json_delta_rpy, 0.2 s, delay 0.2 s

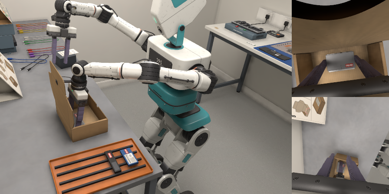R 581 -225 1107, 21 17 -96, -98 -1 -21, 45. L 597 -5 910, 18 0 -98, 0 -100 0, 103. Base. Camera 887 1014 1708, -47 -70 -54, -85 51 8

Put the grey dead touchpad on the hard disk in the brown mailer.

{"left": {"position": {"x": -0.2, "y": 0.4, "z": -0.5}, "grip": 0.93}}
